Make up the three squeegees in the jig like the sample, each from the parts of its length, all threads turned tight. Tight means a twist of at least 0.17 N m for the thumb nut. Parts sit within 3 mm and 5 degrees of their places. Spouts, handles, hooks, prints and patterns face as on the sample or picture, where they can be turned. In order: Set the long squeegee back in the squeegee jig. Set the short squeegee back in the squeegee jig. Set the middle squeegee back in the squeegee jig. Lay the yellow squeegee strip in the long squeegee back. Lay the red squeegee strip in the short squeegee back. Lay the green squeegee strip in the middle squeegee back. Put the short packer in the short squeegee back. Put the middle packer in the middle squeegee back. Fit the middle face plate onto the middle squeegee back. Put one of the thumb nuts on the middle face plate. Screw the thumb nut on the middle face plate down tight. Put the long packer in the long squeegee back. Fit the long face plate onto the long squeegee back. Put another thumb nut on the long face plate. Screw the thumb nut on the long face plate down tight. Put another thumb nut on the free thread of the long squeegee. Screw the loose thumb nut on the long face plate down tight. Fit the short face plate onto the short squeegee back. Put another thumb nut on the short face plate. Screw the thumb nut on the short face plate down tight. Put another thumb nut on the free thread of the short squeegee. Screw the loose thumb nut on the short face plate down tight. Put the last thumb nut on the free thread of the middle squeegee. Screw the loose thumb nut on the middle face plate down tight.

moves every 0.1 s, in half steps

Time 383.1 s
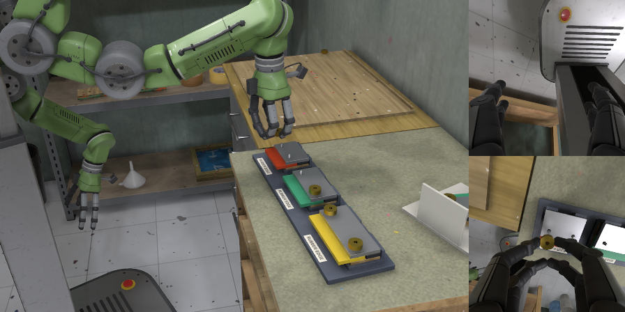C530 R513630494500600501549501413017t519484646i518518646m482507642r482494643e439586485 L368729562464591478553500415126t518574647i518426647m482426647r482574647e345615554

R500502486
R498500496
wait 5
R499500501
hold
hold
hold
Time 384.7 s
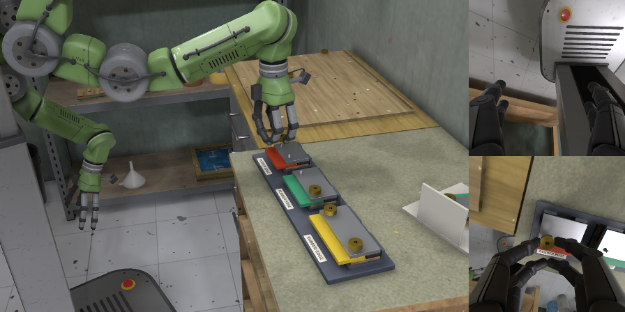C530 R516634495500600500550500414017t519484646i518518646m482507642r482494643e441588485 L368729562464591478553500415126t518574647i518426647m482426647r482574647e346614554

R500518503
R499514501
R497510500
R500504500
hold
hold
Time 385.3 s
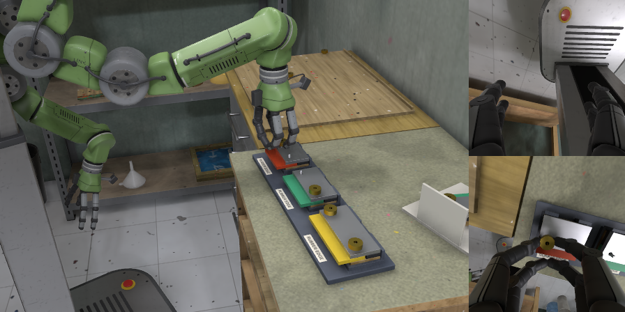C530 R516636495501600500550500414017t519484646i518518646m482507642r482494643e441590485 L368729562464591478553500415126t518574647i518426647m482426647r482574647e346614554

R499500501500514500500
R499500504501532501500
R497500509501556501500
R497500511500576500500
R499502516500596500500
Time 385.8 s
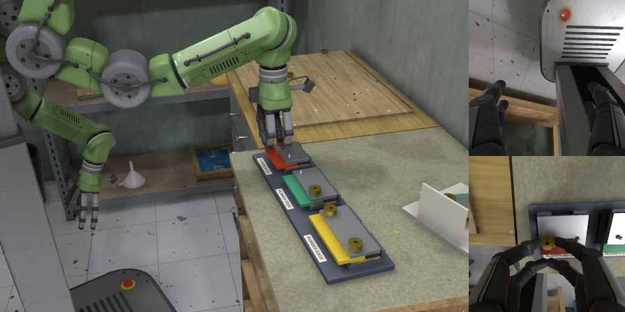C530 R515636496500600500516500401017t519484646i518518646m482507642r482494643e441592486 L368729562464591478553500415126t518574647i518426647m482426647r482574647e346614554

R503500517500608500500
R506500517500614500500
R507502515501616501500
R512500514501616501500e517508505
R514500511500616500500e518502504
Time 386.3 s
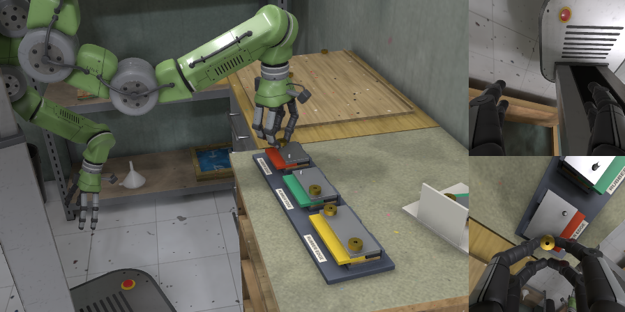C530 R517636500500600500425500434017t519485646i518518646m482507642r482494643e444596487 L368729562464591478553500415126t518574647i518426647m482426647r482574647e346614554

R516500507500616500500e517500505
R517500502500616500500e518504504 Le499500499
R517500500500616500500e518502501
R517502497500616500500e516500501
R515502493501616499500e514502500
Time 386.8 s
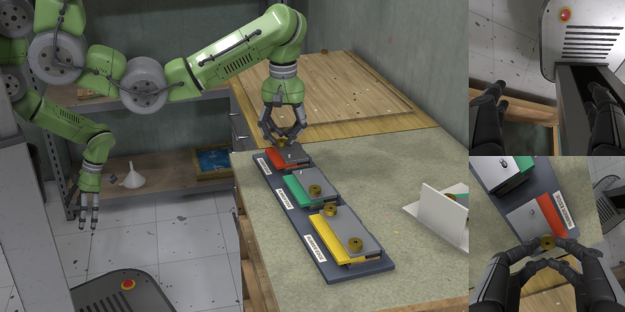C530 R521637501500600500405500531017t519485646i518518646m482507642r482494643e449596488 L368729562464591478553500415126t518574647i518426647m482426647r482574647e345615554

R514500488501616499500e513504498 Le503496503
R511500486500616500500e510504498
R508502486500618500500e508502497
R504502484500618500500e504502496
R501500482501616499500t500508497i500486494e500502494
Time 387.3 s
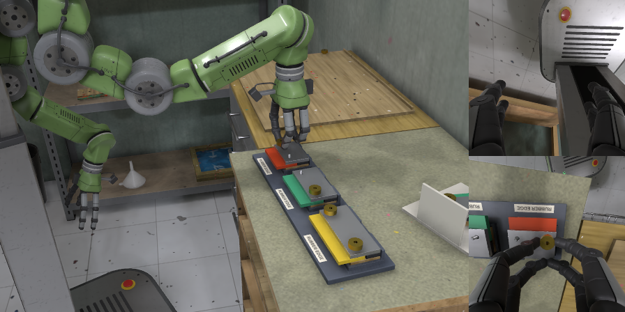C530 R524637498500600500479500598017t519484646i518518646m482507642r482494643e451597487 L368729562464591478553500415126t518574647i518426647m482426647r482574647e346614554

R497500483501616499500e497502494
R494500483500612500500e494502494
R493500487500592500500e493500496
R494500492500568500500e493500496
R496500496500538500500e496500499
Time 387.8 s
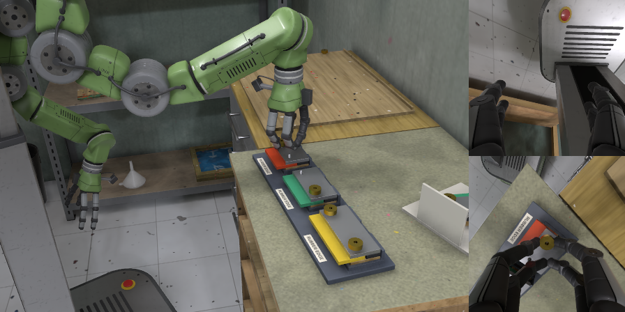C530 R523637494500600500561500579017t519484646i518517646m482507642r482494643e450597486 L368729562464591478553500415126t518574647i518426647m482426647r482574647e346614554

hold
hold
hold
Rt500505499i500493499m500499500r500501500
R500500500500496500500t500501500i500500501m500499500r500501500
R500500500500492500500t500499500i500501500m500501500r500499500
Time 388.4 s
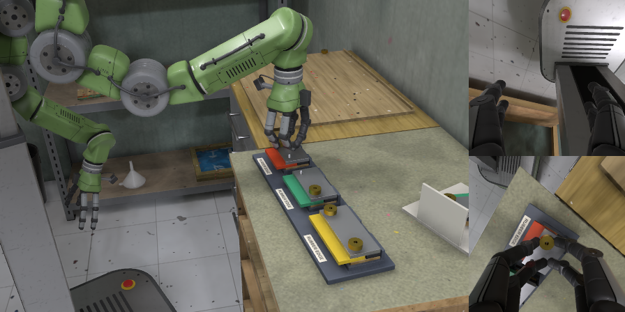C530 R523637494500600500565500576018t519483647i518518646m482507643r482493643e450597486 L368729562464591478553500415126t518574647i518426647m482426647r482574647e346614554

R501500501500486500500t500498500i500501500m500502500r500498500
R502498504501470499500t500498500i500502499m500503500r500497500
R503494506501452499500t500497499i500503499m500503500r500497500
R502494510500426500500t500497499m500503500r500497500
R502496516499404499500t500498500i500501500m500505501r500494501
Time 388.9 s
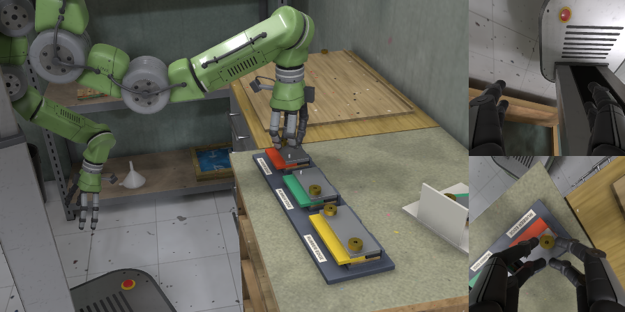C530 R524636495500600500534500594025t519480646i518521645m482511643r482490643e450595486 L368729562464591478553500415126t518574647i518426647m482426647r482574647e346614554

R500496517499392499500m500507502r500492502
R498496517500390500500i500499501m500508503r500492503
R495496517500392500500i500500501m500507503r500493503
R490498516500390500500
R488498513500390500500r500497501e486476500 Le500502500
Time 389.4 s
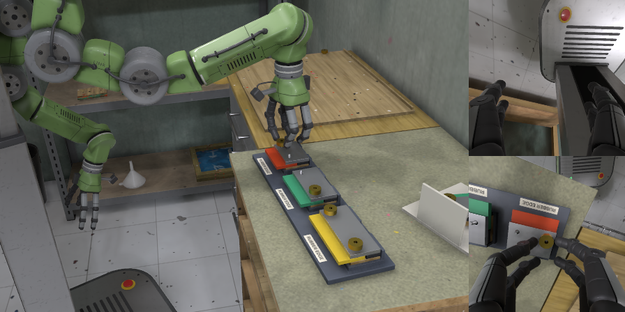C530 R523636500500600500442500581026t519479647i518521647m482520646r482481646e449590487 L368729562464591478553500415126t518574647i518426647m482426647r482574647e346614554

R488498510500390500500
R485496507501390499500m500501500
R482496505501392499500
R482498502500392500500e483496498
R483500498500390500500e486504498
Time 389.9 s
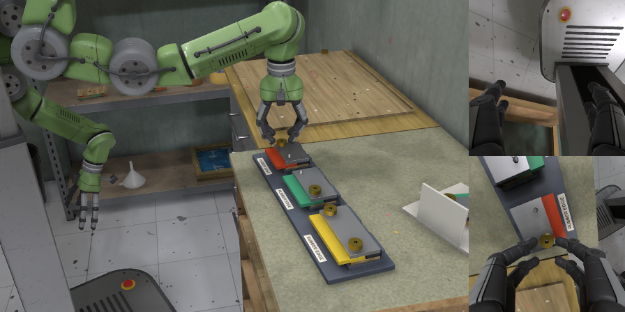C530 R519635501500600500400500497027t519479647i518521647m482521646r482479647e445586487 L368729562464591478553500415126t518574647i518426647m482426647r482574647e346614554

R483500495500390500500e486508498
R484500493500390500500e486508498
R486500489499390499500e487502496
R488500486500390500500e487502496
R491498486500390500500e493502496
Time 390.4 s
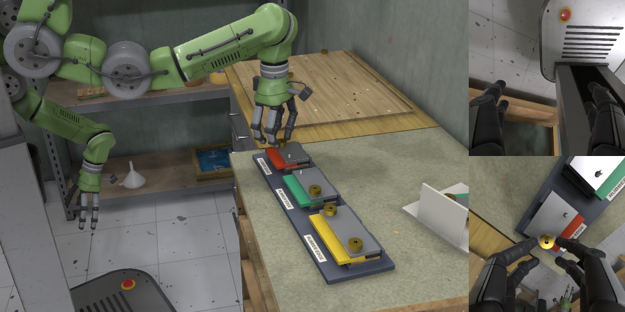C530 R516635499500600500447500415027t519479647i518521647m482521646r482479647e441587486 L368729562464591478553500415126t518574647i518426647m482426647r482574647e345615554

R494500483500390500500e494502497
R497500483500390500500e496502496
R501502484500394500500e498496496
R502502486500410500500e500494497
R503502489500434500500
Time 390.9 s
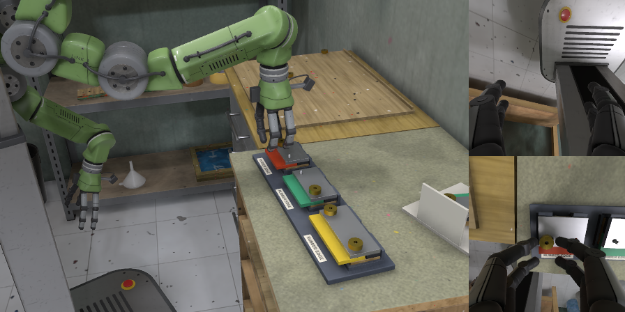C530 R516636495500600500537500407027t519479647i518521647m482521646r482479647e441587485 L368729562464591478553500415126t518574647i518426647m482426647r482574647e346614554

R500502494500466500500
R500500500500488500500
hold
hold
Rt500503500i500497500m500498500r500503500
Rt500506500i500495500m500495500r500505500
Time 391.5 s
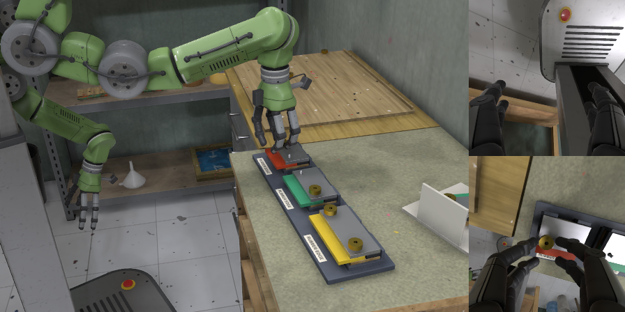C530 R516636495500600500551500414026t519479647i518521647m482521646r482479647e441586485 L368729562464591478553500415126t518574647i518426647m482426647r482574647e346614554

R499498501i500495500
R499498501500502500500t500501500i500495500m500495500r500505500
R497498500500506500500i500500499m500495500r500505500
R497500500500510500500t500502499i500498499m500498500r500502500
R497500503500524500500t500507498i500493498m500496498r500504498
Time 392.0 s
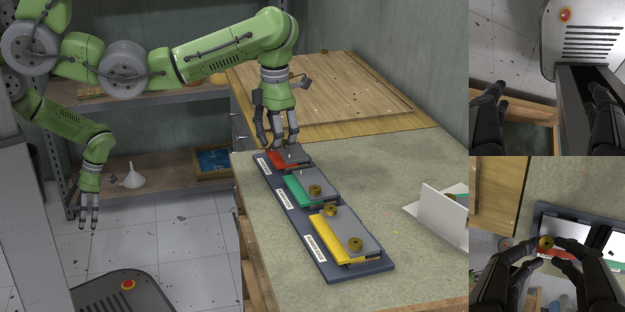C530 R516636495500600500547500412022t519481647i518519647m482514647r482486647e441587485 L368729562464591478553500415126t518574647i518426647m482426647r482574647e346614554

R496498507499544499500t500510496i500488496m500492496r500508496
R495498511500572500500t500512496i500485495m500489495r500511495
R498500514500596500500i500485494
R500498517500608500500i500484494m500495498r500505498
R503498517500612500500t500509497
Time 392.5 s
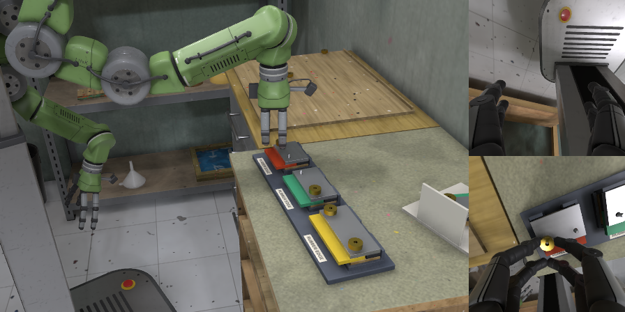C530 R515636498500600500482500402017t519485646i518518647m482507643r482494643e441590486 L368729562464591478553500415126t518574647i518426647m482426647r482574647e346614554

R505498515501612499500i500485495
R507498515501610499500
R510500512500610500500
R513500510500612500500
R514498508500612500500e520508505
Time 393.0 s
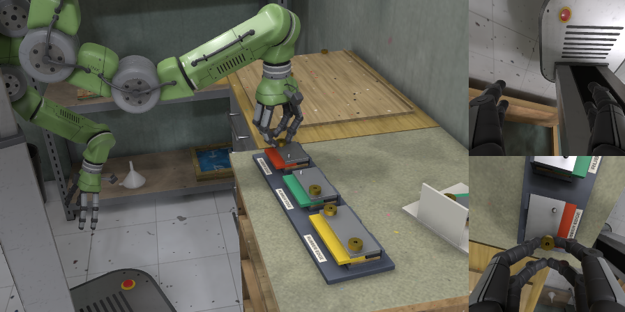C530 R518636501500600500408500462018t519485647i518518647m482507643r482494643e445596487 L368729562464591478553500415126t518574647i518426647m482426647r482574647e346614554

R516498507501610501500e518500504
R516500501501610501500e517498502
R516500498500610500500e516500501
R514500494500612500500e514502500
R514500491500610500500e511500500
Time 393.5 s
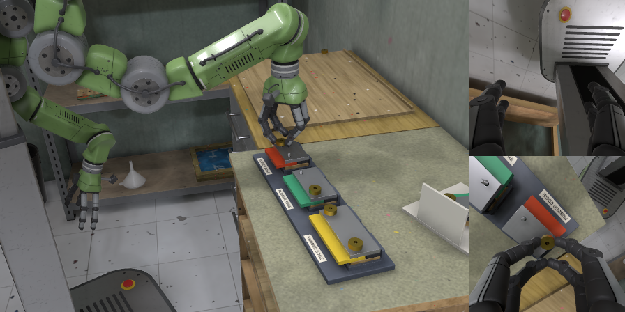C530 R522636500500600500417500556018t519484647i518518647m482507643r482494643e449596488 L368729562464591478553500415126t518574647i518426647m482426647r482574647e345615554

R511500488500610500500e510504498 Le500498500
R507500487500612500500e508502497
R504500484500612500500e504500496
R501500484500612500500e501500496
R498500484500610500500e498502496
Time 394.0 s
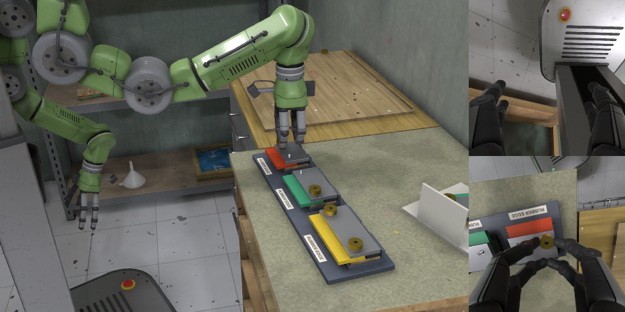C530 R524636497500600500502500600017t519483647i518517647m482507643r482494643e451596487 L368729562464591478553500415126t518574647i518426647m482426647r482574647e346614554

R495500485500608500500e494500494
R494500489500590500500e493500496
R494500492500566500500e494500497
R496500496500536500500
hold
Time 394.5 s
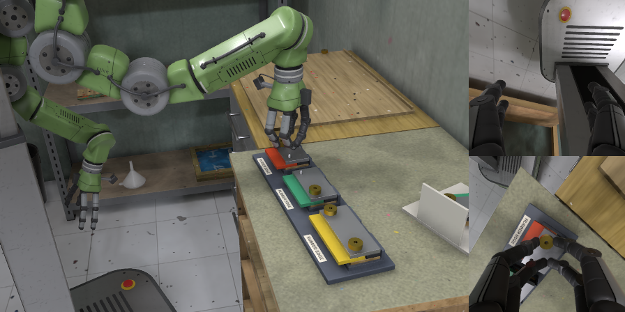C530 R523636494500600500565500576017t519483647i518517647m482507643r482494643e450596486 L368729562464591478553500415126t518574647i518426647m482426647r482574647e346614554

hold
hold
R500498500500498500500t500506498i500493498m500498499r500502499
R500498500500496500500t500499500i500499500m500499500r500501500
R501498501500492500500i500501500m500501500r500499500
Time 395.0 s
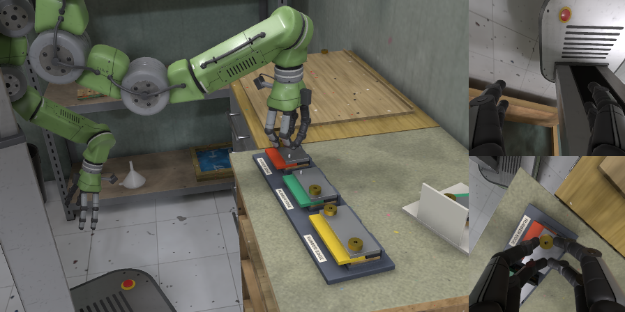C530 R523636494500600500564500577019t519482647i518517647m482507643r482493643e450596486 L368729562464591478553500415126t518574647i518426647m482426647r482574647e346614554

R500498503501486499500t500498500i500502500m500502500r500498500
R502496504501472499500t500498500i500502500m500503500r500497500
R503496506499452499500t500498500i500503500m500503500r500497500
R504496510499426499500t500497500i500503500m500508502r500491502
R502498516500404500500t500498499m500509502r500490502
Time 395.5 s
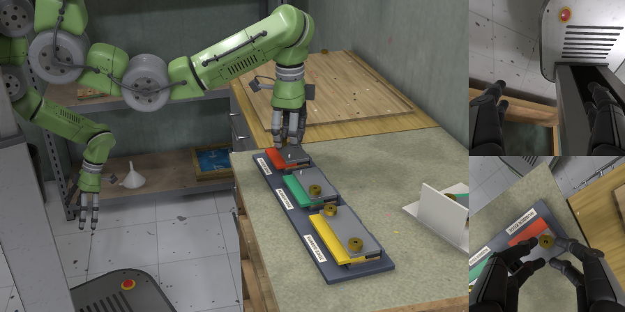C530 R524636496500600500526500597027t519478648i518521647m482513644r482488644e450594487 L368729562464591478553500415126t518574647i518426647m482426647r482574647e346614554

R500498517500392500500t500500499m500509503r500491503
R496498516500390500500m500506502r500494502
R492498514500390500500
R489498514500390500500m500502501r500498501
R488498513500390500500
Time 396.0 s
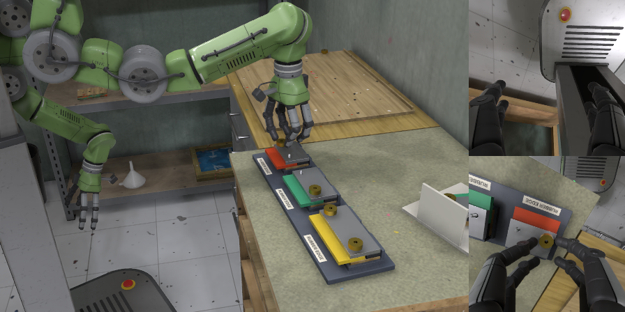C530 R523635500500600500434500575027t519478647i518522647m482520646r482480647e449590487 L368729562464591478553500415126t518574647i518426647m482426647r482574647e346614554

R486500512500390500500r500499500
R485500507501390499500m500501500r500499500
R485498505501390499500
R482498502500390500500
R482498499499390499500e483498498
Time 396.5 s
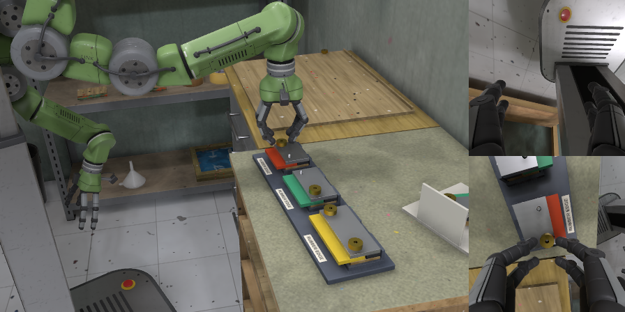C530 R519636501500600500401500486027t519478647i518522647m482521647r482479647e445586487 L368729562464591478553500415126t518574647i518426647m482426647r482574647e346614554

R483500495500390500500e484510496 Le496502499
R484500490500390500500e487510496
R486498489500390500500e487504496
R487500488500390500500e487502496
R491498486500390500500e490502496
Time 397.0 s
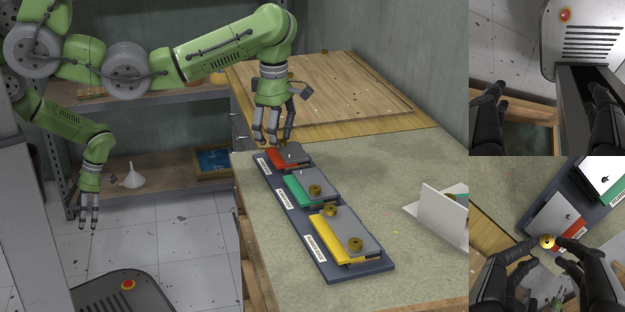C530 R516636499500600500456500410027t519478647i518522647m482521647r482479647e441587486 L368729562464591478553500415126t518574647i518426647m482426647r482574647e345615554

R494498483500390500500e494502497
R498502482500390500500e497502497
R501502484500394500500e497496497
R501502487500410500500e499492499
R501502490500436500500e500496497
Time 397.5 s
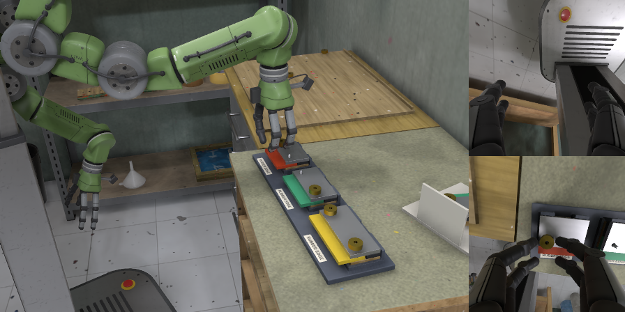C530 R516636495500600500537500407027t519478647i518522647m482521647r482479647e440587486 L368729562464591478553500415126t518574647i518426647m482426647r482574647e346614554

R500502494500466500500e501500499
R501500499500488500500
hold
hold
Rt500503500i500496500m500497500r500503500
Rt500505500i500494500m500495500r500505500
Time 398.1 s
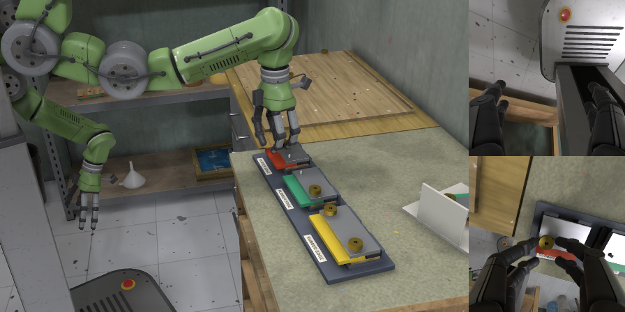C530 R516636495500600500551500414024t519480647i518520647m482520647r482480647e441587485 L368729562464591478553500415126t518574647i518426647m482426647r482574647e346614554

Rt500505500m500495500r500505500
R497500500499502499500t500502500i500494500m500495500r500505500
R497500500499504499500t500499500i500499499m500495500r500505500
R497500500500510500500t500503499i500494498m500497499r500503499
R497500503500524500500t500508498i500489496m500493497r500507497
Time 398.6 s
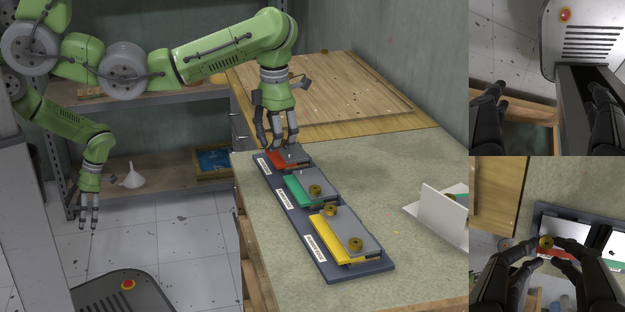C530 R516636495500600500546500411020t519481647i518518647m482513646r482487646e440587485 L368729562464591478553500415126t518574647i518426647m482426647r482574647e346614554

R496498507500544500500t500511496i500484494m500489495r500511495
R495498511500572500500t500511496
R496500516501596499500t500511496i500484494m500493497r500507497
R500498517501608499500
R503498517500612500500
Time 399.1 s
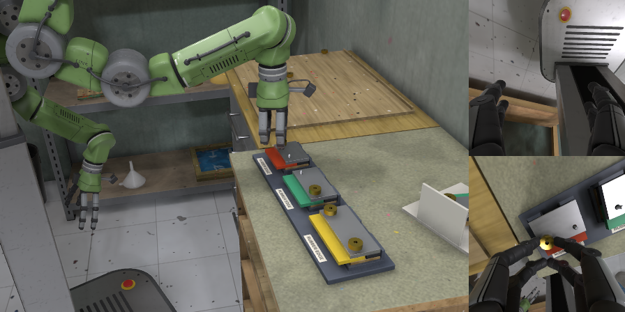C530 R515636498501600500473500404018t519483647i518517647m482506643r482494643e441591486 L368729562464591478553500415126t518574647i518426647m482426647r482574647e346614554

R505498515501612501500
R509498514500612500500
R512500511500610500500
R513498510500610500500
R514498505501612499500
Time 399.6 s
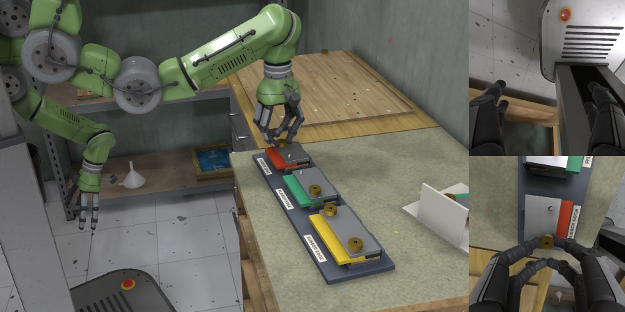C530 R518636501500600500404500470018t519483647i518517647m482506643r482494643e445596487 L368729562464591478553500415126t518574647i518426647m482426647r482574647e346614554

R516498504501612499500e517506502
R516500501500612500500e516498501
R514498497500612500500e516494501
R513500493500612500500e514498500
R512498490500610500500e513500498
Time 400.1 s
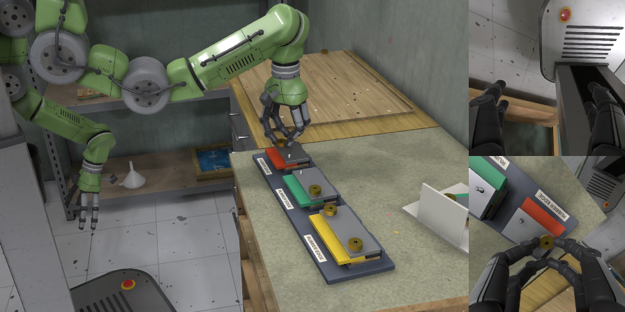C530 R522636500500600500423500564018t519483647i518517647m482506643r482494643e449596488 L368729562464591478553500415126t518574647i518426647m482426647r482574647e346614554

R511498488500610500500e510500498
R507498487501612499500e506500497
R504498484501610499500e503500497
R501500484500610500500e501500496
R498500484500612500500e498500496
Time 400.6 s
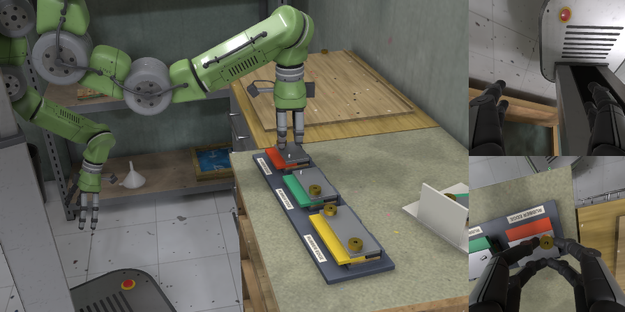C530 R524636496500600500511500599018t519483647i518517647m482506643r482494643e451596487 L368729562464591478553500415126t518574647i518426647m482426647r482574647e346614554

R495500485500608500500e496502496
R494500489500590500500e496502496
R494498492500566500500e494500497
R496498496500536500500e496498499
R499500499500514500500
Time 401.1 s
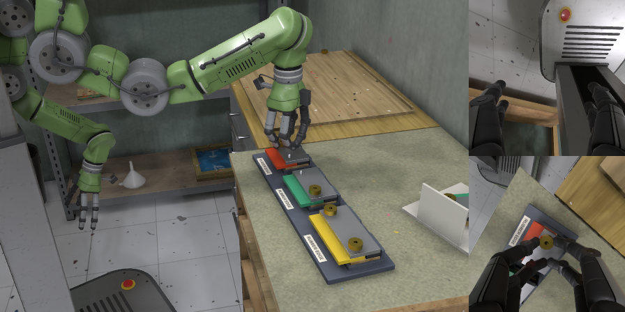C530 R523636494500600500566500576018t519483647i518516647m482506643r482494643e450596486 L368729562464591478553500415126t518574647i518426647m482426647r482574647e346614554

hold
hold
R500498500500498500500t500508497i500489496m500497499r500503499
R500498500500494500500t500503499i500496499m500499500r500501500
R501498501500492500500t500499500i500501500m500501500r500499500
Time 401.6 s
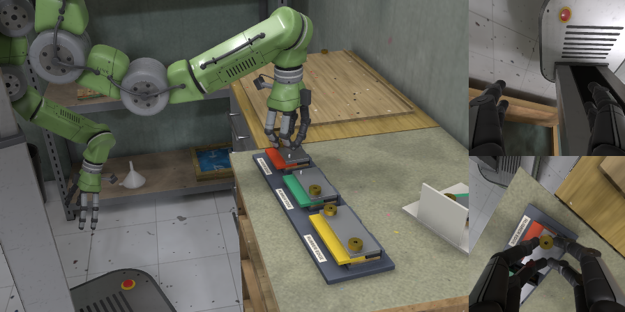C530 R523636494500600500564500577019t519482647i518517647m482507643r482493644e450596486 L368729562464591478553500415126t518574647i518426647m482426647r482574647e346614554

R500498503500486500500t500499500i500501500m500501500r500499500
R502496504500470500500t500498500i500502500m500502500r500498500
R502496507500452500500t500498500i500503500m500503500r500497500
R502496510500426500500t500496500i500504500m500504500r500496500
R500498514500404500500t500498500m500507501r500493501
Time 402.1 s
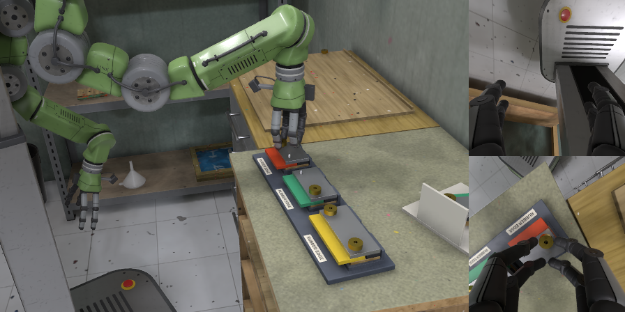C530 R524636496500600500526500597027t519478647i518520647m482510643r482490643e450594487 L368729562464591478553500415126t518574647i518426647m482426647r482574647e346614554

R500498517500392500500t500500499m500508502r500491502
R498498517501390499500m500508502r500492502
R495498514501390499500m500506502r500494502
R490498513500390500500i500500499m500504501r500496501
R488498513499390499500m500503501r500497501
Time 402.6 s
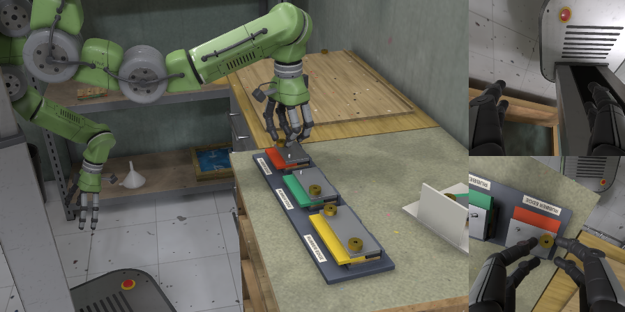C530 R523636500500600500434500575027t519479646i518522647m482520646r482480646e449590487 L368729562464591478553500415126t518574647i518426647m482426647r482574647e346614554

R485500510499390499500
R483500509500390500500e482478499 Le499500501
R483498506500390500500e484486499
R482498502500390500500e483494498
R483498498500390500500e483502498
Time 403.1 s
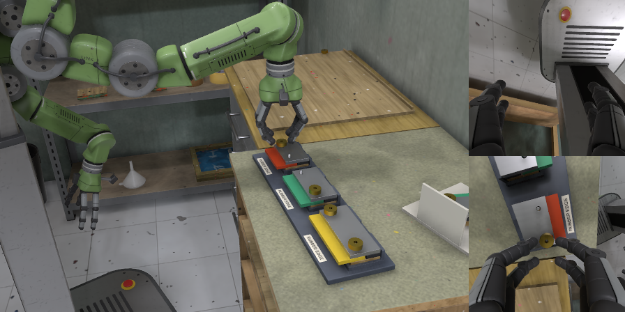C530 R519636501500600500401500487027t519479646i518522646m482521646r482479646e445587487 L368729562464591478553500415126t518574647i518426647m482426647r482574647e346614554

R483498495500390500500e484506496
R484500490500390500500e484506496
R486500489500392500500e487504496
R488498486500390500500e490502496
R491500486500390500500e490502496
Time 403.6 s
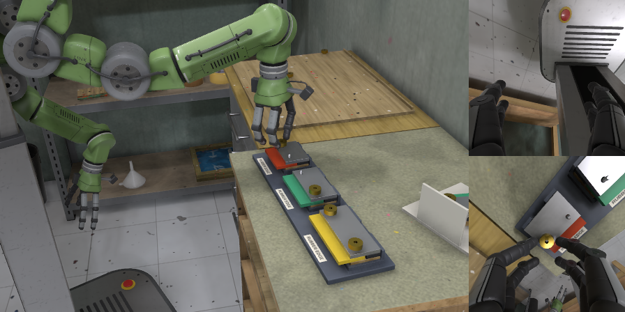C530 R516636499500600500456500410027t519479646i518522646m482521646r482479646e441588486 L368729562464591478553500415126t518574647i518426647m482426647r482574647e346614554

R494500483500390500500e493500496
R497502483500390500500e497502497
R500502483500392500500e497498497
R501502487499410499500
R503502491499436499500
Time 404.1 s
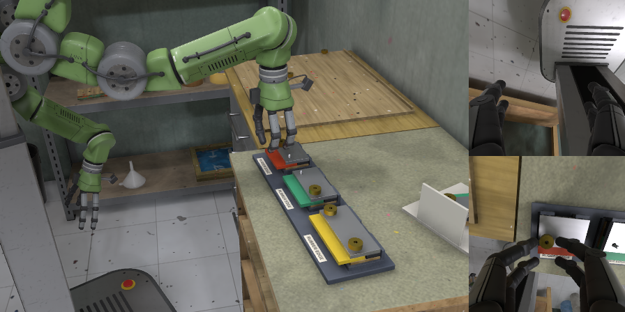C530 R515636495501600500542500409027t519479646i518522646m482521646r482479646e440587485 L368729562464591478553500415126t518574647i518426647m482426647r482574647e346614554

R501500496500466500500
hold
R500500500500498500500
hold
Rt500502500i500498500m500498500r500502500
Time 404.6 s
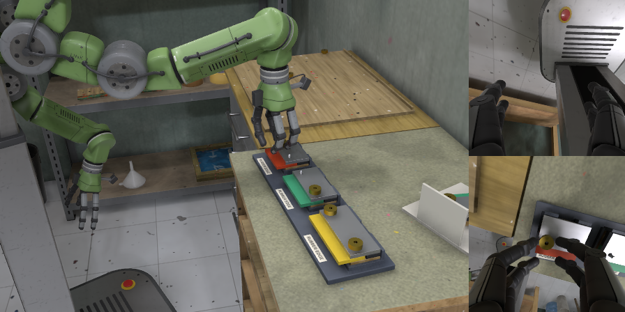C530 R516637495500600500551500414027t519479646i518522646m482521646r482479646e440586485 L368729562464591478553500415126t518574647i518426647m482426647r482574647e346614554

R497498500t500507500i500492500m500496500r500505500
Rt500509500i500491500
Rt500504500i500496500m500496500r500505500
R500500500500502500500t500498500i500501499m500496500r500505500
R500500500500506500500i500501499m500496500
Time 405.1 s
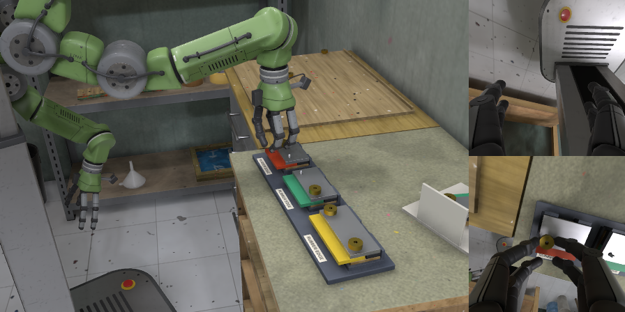C530 R516636495500600500550500413022t519482647i518519647m482516646r482485646e440586485 L368729562464591478553500415126t518574647i518426647m482426647r482574647e346614554

R499500501500510500500t500502499i500497499m500499500r500501500
R497500503500524500500t500507498i500491498m500496498r500504498
R496498507500544500500t500510497i500486496m500492496r500509496
R496498510500572500500t500511496i500484495m500489495r500511495
R498498514500596500500
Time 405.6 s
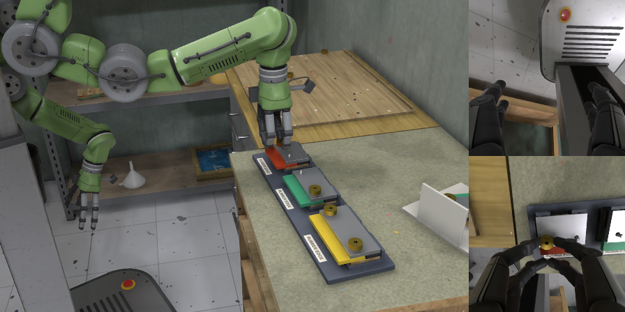C530 R515636496500600500512500401018t519483646i518517647m482507643r482494643e440588486 L368729562464591478553500415126t518574647i518426647m482426647r482574647e346614554

R500498517500608500500
R503498517500612500500m500496499
R505500515500612500500
R509500514501610499500
R512498511501610499500
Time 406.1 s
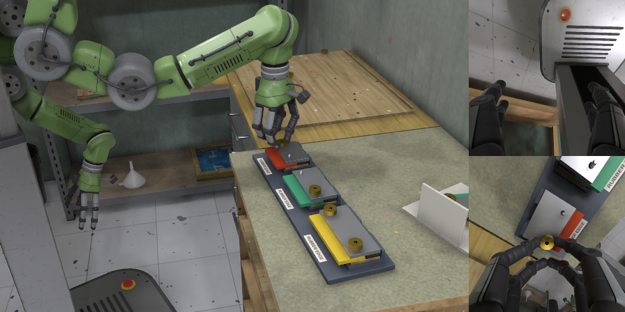C530 R517637500501600500423500436017t519484646i518517647m482507643r482494643e443593487 L368729562464591478553500415126t518574647i518426647m482426647r482574647e346614554

R513498510500610500500
R514500505500612500500
R514500502500610500500e518508504
R514498500500610500500e517502502
R514498497500612500500e516498501
